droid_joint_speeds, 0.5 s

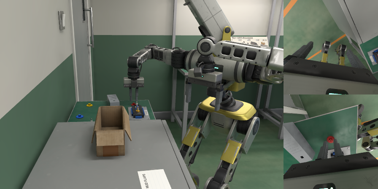R joints 90 112 -95 138 -93 87 -23, 226 -398 39, 0 0 -100, -75 66 0, 19. L joints 111 37 -90 109 -70 97 -108, 385 121 188, 0 0 -100, 0 -100 0, 110. Torso joints 242. Base. Camera 1168 551 503, -69 -65 -31, -69 73 1

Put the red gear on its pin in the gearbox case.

[-0.09, -0.02, -0.12, -0.02, -0.13, -0.16, 0.02, 0.82, 0.00, 0.00, 0.00, 0.00, 0.00, 0.00, 0.00, 0.00, 0.000, 0.000, 0.000, 0.000]
